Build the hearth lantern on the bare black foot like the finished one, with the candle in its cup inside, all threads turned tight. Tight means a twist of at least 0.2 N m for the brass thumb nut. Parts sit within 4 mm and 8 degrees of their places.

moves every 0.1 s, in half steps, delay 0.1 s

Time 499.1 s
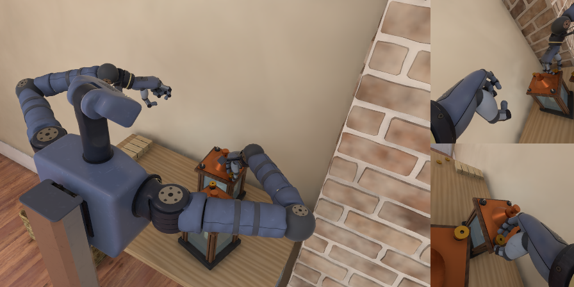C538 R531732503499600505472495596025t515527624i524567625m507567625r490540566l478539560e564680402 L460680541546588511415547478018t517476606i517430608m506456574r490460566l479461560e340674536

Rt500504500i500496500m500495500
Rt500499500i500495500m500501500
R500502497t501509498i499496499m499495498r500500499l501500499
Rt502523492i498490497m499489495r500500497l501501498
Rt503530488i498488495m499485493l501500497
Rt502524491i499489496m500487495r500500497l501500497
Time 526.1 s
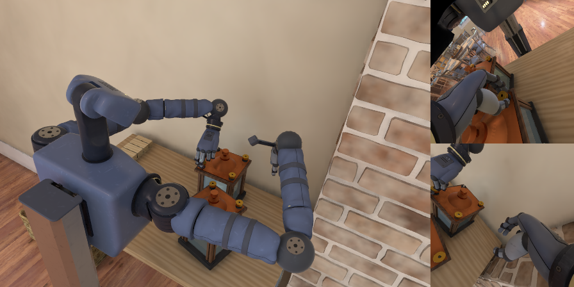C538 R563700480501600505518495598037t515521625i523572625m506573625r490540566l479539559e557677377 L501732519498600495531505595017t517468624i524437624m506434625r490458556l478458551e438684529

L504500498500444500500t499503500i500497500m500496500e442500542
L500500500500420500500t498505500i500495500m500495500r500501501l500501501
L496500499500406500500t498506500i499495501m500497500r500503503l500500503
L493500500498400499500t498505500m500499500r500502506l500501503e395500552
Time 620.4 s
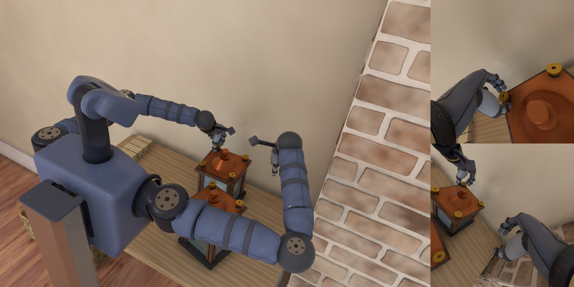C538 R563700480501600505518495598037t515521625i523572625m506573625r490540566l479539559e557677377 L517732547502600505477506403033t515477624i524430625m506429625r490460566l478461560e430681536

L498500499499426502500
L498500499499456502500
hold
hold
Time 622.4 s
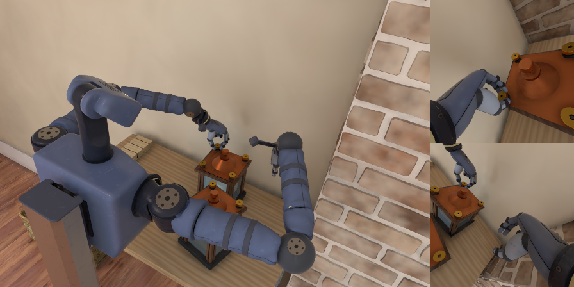C538 R563700479501600505518494598037t515521625i523572625m506573625r490540566l479539559e557677377 L516732546505600501401505489015t518468624i524439624m506436625r490460560l479460554e410680545

L501498508500572500500t496483494i499506498m500509497r500499497l500499498
L501498508500576500500t495486495i499505498m500508497l500499498
L504498508498578499500t495487496i499505499
L504500508498576499500t495487496r500499499l500499499
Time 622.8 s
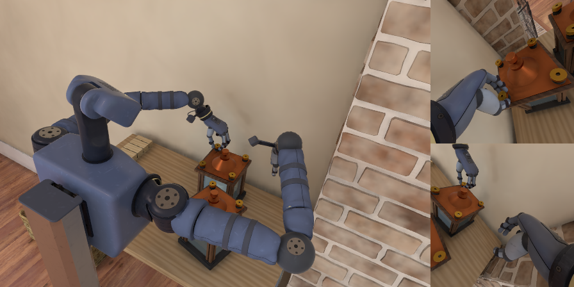C538 R563700479501600505518494598037t515521625i523572625m506573625r490540566l479539559e557677377 L516732547504600498407504537017t518469624i524438625m506435625r490460557l478459552e414686544

L505500506500570497500t495485495l500499499
L505500504500556497500t495484495i498506498m500509497r500499499
L505498504500530500500t494484495r500499499
Lr500498499
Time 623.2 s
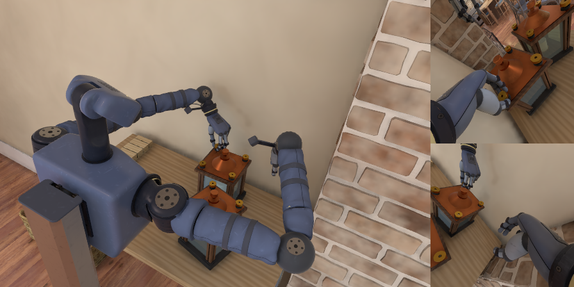C538 R563700479501600505518494598037t515521625i523572625m506573625r490540566l479539559e557677377 L516732547504600496433505574017t517469624i524438625m506436625r490459556l478458551e430688535

hold
hold
Lt497491497i499504499m500505498
L505500504500492500500t500499500i500501500m500501500r500501500
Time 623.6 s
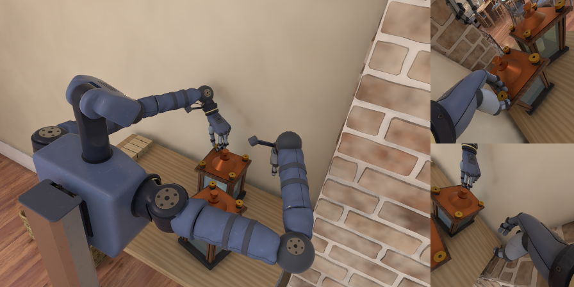C538 R563700479501600505518494598037t515521625i523572625m506573625r490540566l479539559e557677377 L516732547503600496434505575017t517469624i524437625m506435625r490457556l478458551e432688534

L505500504500470500500t500501500i500499500m500499500e454500528
L505500504500448500500t500502500i500497500m500497500
L502500501498432499500t499503500i500496500m500496500e423490543
L498500499498422499500t499505500i500494500m500494500r500500502l500501501
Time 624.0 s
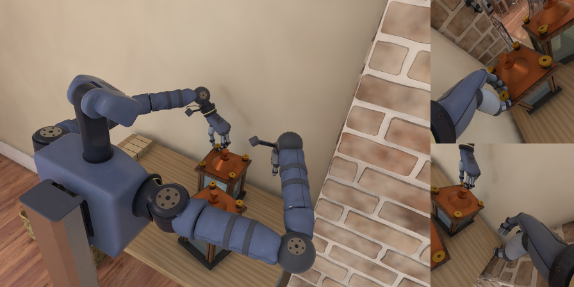C538 R563700480501600505518495598037t515521625i523572625m506573625r490540566l479539559e557677377 L517732548504600498413505548024t518473625i524434625m506433625r490458556l478458551e420687541

L498498496500422500500t498505500i500494500m500496500r500501502
Re502500501 L499498494498426499500i500497500r500501506l501502505e462448514
L501498496500430497500r500501504l501501504
L500500497498432499500t499500500l501502504e494462501
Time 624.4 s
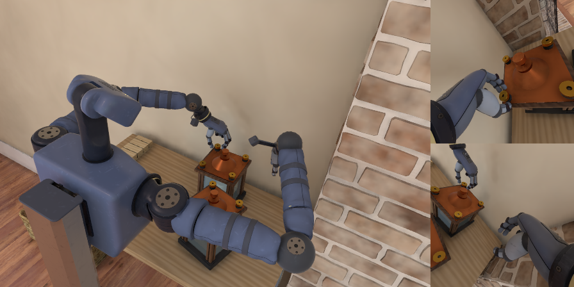C538 R563700480501600505519495598037t515521625i523572625m506573625r490540566l479539559e557677377 L516732547505600500400505501033t516477625i524429625m506429625r491459560l478460554e411680545

L500500497497430500500r500500502l501501503e507496498
L501500498500426500500e518530496
Re500496497 L503500500500420500500r500500502l500500502e533540489
L503500500500406500500r499500502
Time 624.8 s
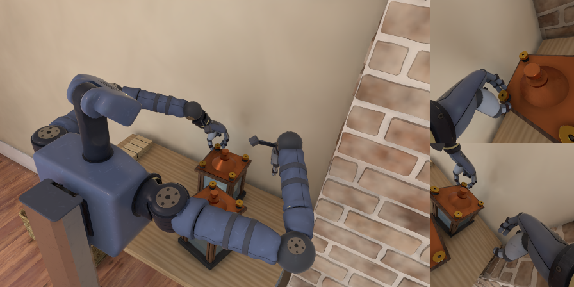C538 R563700480501600505518495598037t515521625i523572625m506573625r490540566l479539559e557677377 L516732547504600502414505450033t515477625i524429625m506429625r491459563l479462558e412678545

L503500500500394500500
L504498498502390501500r500500502l500499501
L504500498502396501500e597498443
L501500498500412503500
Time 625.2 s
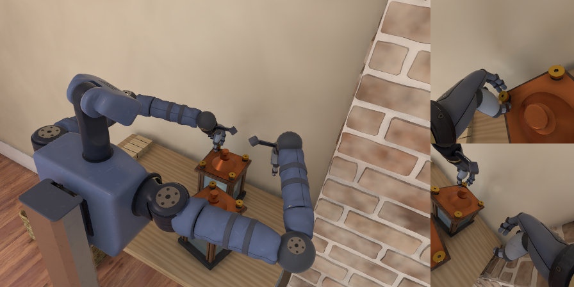C538 R563700480501600505518495598037t515521625i523572625m506573625r490540566l479539559e557677377 L517733547502600505482505402033t515477625i524429625m506429625r490459565l479461559e431681535

L498498499500434503500
L498500499499466502500
L497500500500490500500
hold
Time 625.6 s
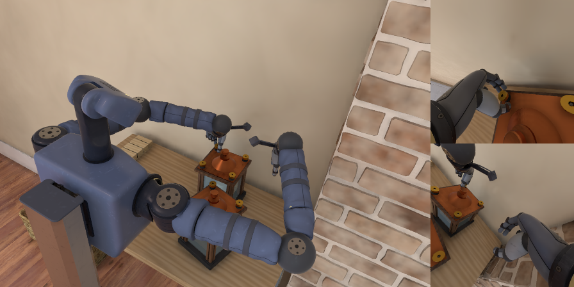C538 R563700480501600505518495598037t515521625i523572625m506573625r490540566l479539559e557677377 L517732547500600505512505401033t515477625i524429625m506429625r490459566l479461559e439682528

hold
Lt500494500i500504500m500505500
L501500498500502500500
Lt500494500i500505500m500505500
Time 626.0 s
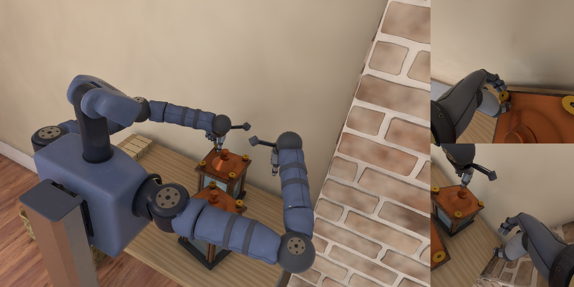C538 R563700480501600505518495598037t515521625i523572625m506573625r490540566l479539559e557677377 L517732547500600506512506401026t515473625i524432625m506432625r490459566l479461559e439682528

L500500500500508500500t500496500i500505500m500505500
L499500502500528500500t500500499i499500500m500501500
L497500500500552500500t501486495i499505498m500507497r500500499l500500499
L497500500500578500500t502472489i498512496m500513494r500500497l500500497e429490552
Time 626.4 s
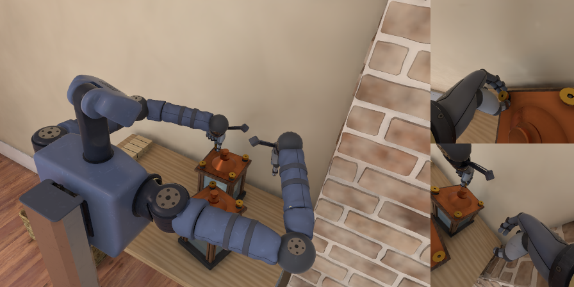C538 R563700480501600505518495598037t515521625i523572625m506573625r490540566l479539559e557677377 L517732547500600506497506400021t516471624i523435625m506434626r490459566l479461559e437681530

L496498502500598500500t503466485i498516494m499516492l501500497
L496498502498606499500t503465484i498516495m499517492r500500497
L498498503498606499500t502466484i498515494r500500497l501499498e416506540
L499498504500598500500t501469486i498514495m500516493l501499498e437494528
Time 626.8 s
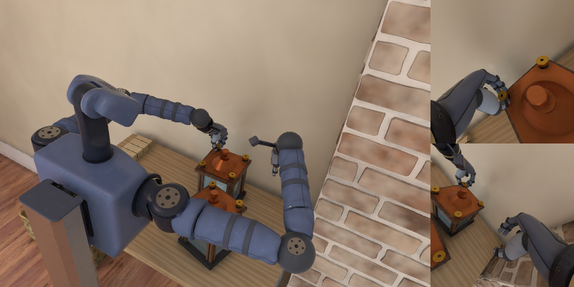C538 R563700480501600505518495598037t515521625i523572625m506573625r490540566l479539559e557677377 L517733546503600504431505427016t517468623i523437625m505436625r490459562l479461556e420681541

Re501502498 L499498504500588500500t501471488i498513496m500514494r500500497l500500498e459478515
Re499500502 L499498504498580499500t500476490i499510497m500512495l500500498e476478509
L501498506500572497500t499478491i499509497m500511495r499500497l500500498
L502498507500568497500t499481493i499508497m500510496l500499498
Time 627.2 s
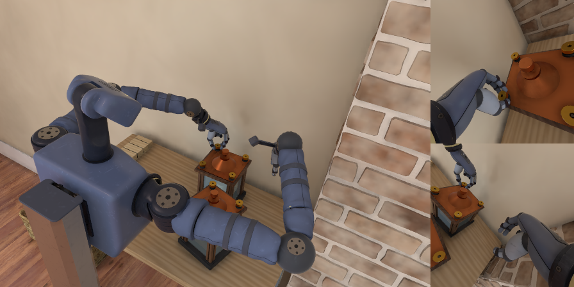C538 R563700479501600505518494598037t515521625i523572625m506573625r490540566l479539559e557677377 L516733546505600501401505490017t517468624i523437625m505436625r490459559l479460553e410679545

L502498507498568499500t498482494i499507498m500509497r500499498l500499498
L504498505500574500500i499506498m500508497
L504498505500580500500i499507498l500499499
L504498505498578499500r499499499
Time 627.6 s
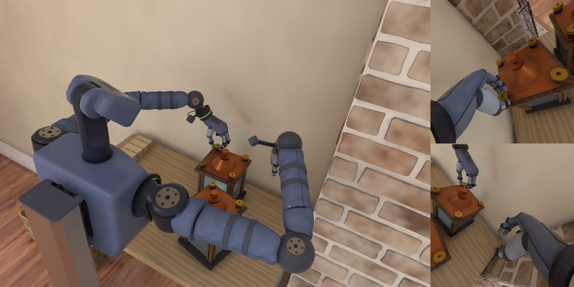C538 R563700479501600505518494598037t515521625i523572625m506573625r490540566l479539559e557677377 L516733547504600498410504543018t517469624i524437625m506436625r490459557l478459551e417688542

L505498504498570499500t498480493i499508498m500509496
L506498502498554499500t498478492i499509497m500510496r499499499
L504498501498530499500r500499499
Lt497479492
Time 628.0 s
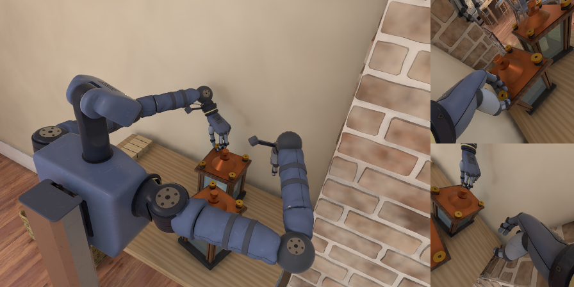C538 R563700480501600505518495598037t515521625i523572625m506573625r490540566l479539559e557677377 L516733547504600496433506574017t517469624i524437625m506436625r490458556l478458551e431688534

hold
hold
L504498501500498500500t498487496i499505499m500506498
L506498499500492500500t500498500i500501500m500501500
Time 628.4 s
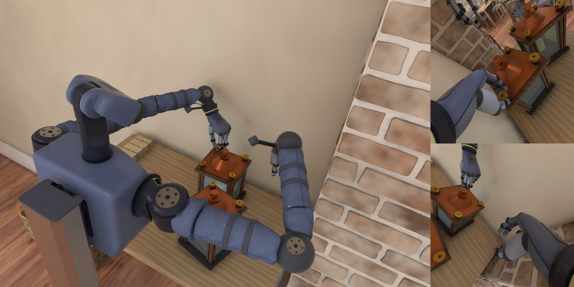C538 R563700480501600505518495598037t515521625i523572625m506573625r490540566l479539559e557677377 L516733547504600496434506575017t517469624i524437625m506436625r490457556l478458551e432688534

L504498501500472500500t500501500i500499500m500499500e460498527
L504498501499448502500t500502500i500497500m500497500
L500498500499430502500t500502500i500496500m500496500e421486543
L498500499500422500500t499504500i500495500m500495500r500501501l500501501
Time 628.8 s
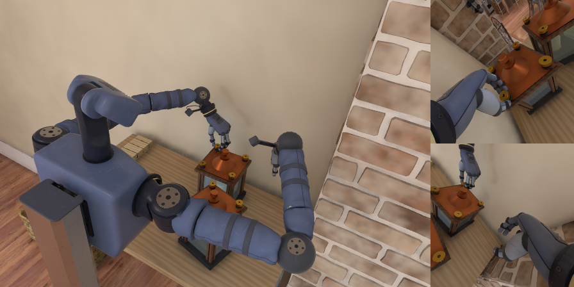C538 R563700480501600505519495598037t515521625i523572625m506573625r490540566l479539559e557677377 L517732548504600498412504548024t517473624i524434625m506433625r490457556l478458551e419686541

L498500496500422500500t499505500i500495500r500501502l500500503
L500498493498428499500i499497500r500502506l500501503e465450514
L502498494500432497500t499502500r500501504l501502506
L500500497498432499500e494462501
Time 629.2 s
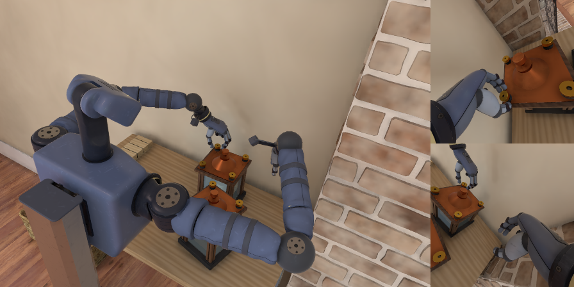C538 R563700480501600505518494598037t515521625i523572625m506573625r490540566l479539559e557677377 L517732547505600501400505495033t516477624i524429625m506429625r490459560l478460555e411676545

L500502497497428500500t499500500r500500502l500500503e507498498
L501500498500424500500l500500502e516522495
L503500500501420498500r500500502e532536491
L503498500500408500500r500500502
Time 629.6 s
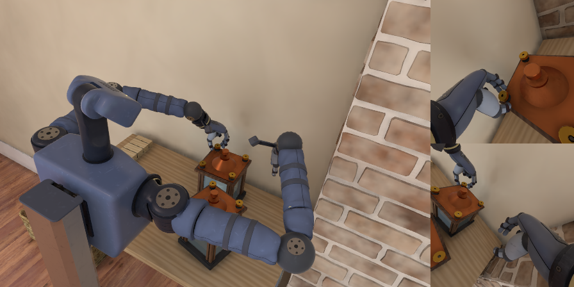C538 R563700480501600505518495598037t515521625i523572625m506573625r490540566l479539559e557677377 L516733547505600503414505450033t515477624i524429625m506429625r490459562l478460558e412677545

L503498500500394500500r500500502l501500501
L504500498502390501500r500500502
L502500497500396503500r500500502e594502443
L501500498499412502500
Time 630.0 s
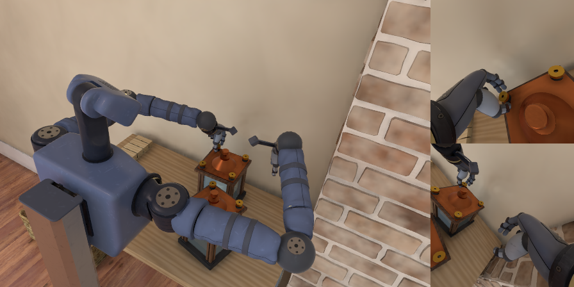C538 R563700479501600505518495598037t515521625i523572625m506573625r490540566l479539559e557677377 L517732547502600505482505402033t515477624i524429625m506429625r490459565l479461559e431680535

L498500499499434502500
L497502498500464503500
hold
hold
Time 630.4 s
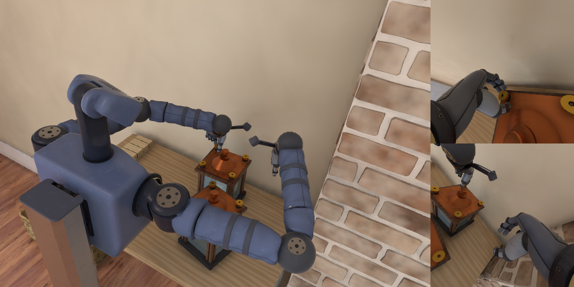C538 R563700480501600505518495598037t515521625i523572625m506573625r490540566l479539559e557677377 L517732546499600506512506401033t515477624i524429625m506429625r490459566l479461559e440681528

hold
Lt500495500i500503501m500505500
L500500500500502500500
L500500500500504500500t500495500i500504500m500505500
L499500502500508500500t500495500i500506500m500501500
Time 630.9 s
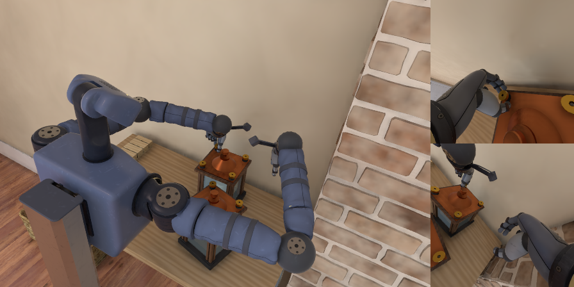C538 R563700480501600505518495598037t515521625i523572625m506573625r490540566l479539559e557677377 L517732546499600506512506401027t515474624i524431626m506433626r490459566l479461559e440681528

L499498502498526499500t500496499i500503499m500503499e475492524
L497498500498550499500t501484495i499508498m500509497r500500498l500500498
L497500500500578500500t502477491i498511496m500512495r500500497
L497500500500598500500l501500497e411496556
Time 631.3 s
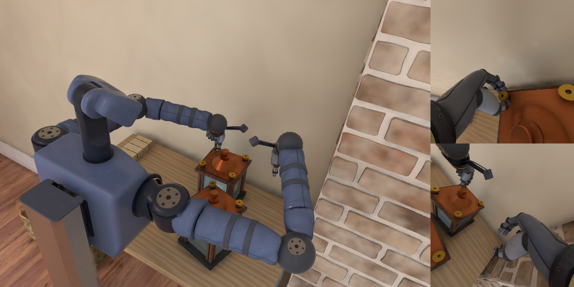C538 R564700479501600505518495598037t515521625i523572625m506573625r490540566l479539559e557677377 L517732547501600505484505401018t516469624i523436625m506435625r490459565l479461559e430680536

L496500502498608499500t501476491i499511497m499512495r500500497
L498500503498608499500t501474489i499512496m499513494r500500497l501499498e417504541
Re500504500 L498500503501596498500t501472488i498513495m499514494l500500498e437490525
Re499500502 L499500504501584498500t501474489i498512495m500513494r500500497l500500498e459476515
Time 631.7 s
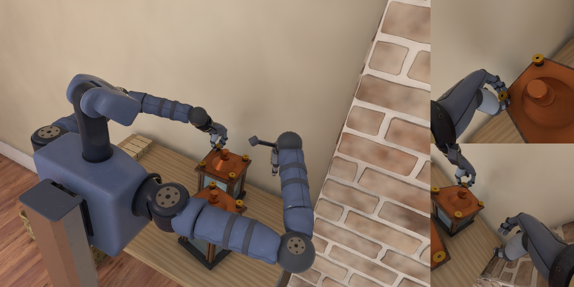C538 R563700480501600505518495598037t515521625i523572625m506573625r490540566l479539559e557677377 L517733546503600503424505435017t517468624i524437625m506436625r490460562l479460556e416680543

L499498504498576499500t500477491i498511496m500512495l500500498e477482508
L501498506498572499500t500478491i499510497r500499497l500499498
L501498506498570499500i499509497m500511496l500499498
L502498507498568499500t499479492m500510496r500499498l500499498
